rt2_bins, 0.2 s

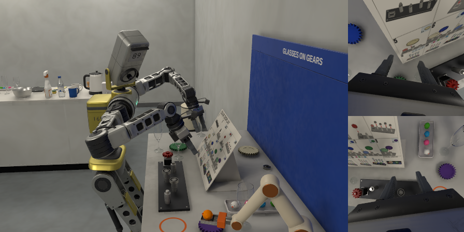R 368 -338 236, 49 13 -86, 27 -96 0, 52. L 450 106 159, 30 -20 -93, -55 -83 0, 65. Base. Camera 281 -1529 769, 1 95 -31, 100 -2 -2

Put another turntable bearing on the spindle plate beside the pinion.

0 128 128 128 128 128 128 135 143 162 124 129 131 148 103 128 128 128
